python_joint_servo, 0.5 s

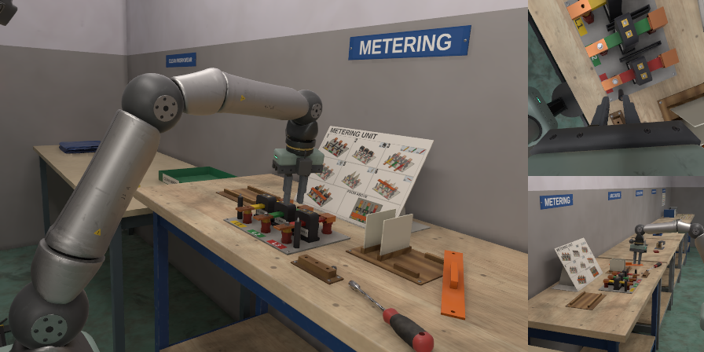R joints 10 21 15 76 3 80 112, 584 39 129, 5 16 -99, 95 -31 0, 24. Torso joints 362. Base. Camera -48 -696 385, 58 79 -21, 81 -58 4
arm.servo_j([0.180, 0.373, 0.267, 1.325, 0.057, 1.393, 1.946])
arm.gripper.move(0.024)
torso.move(0.362)
base.move(0.000, 0.000, 0.000)

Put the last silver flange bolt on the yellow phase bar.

arm.servo_j([0.351, 0.264, 0.126, 1.589, 0.274, 1.071, 2.162])
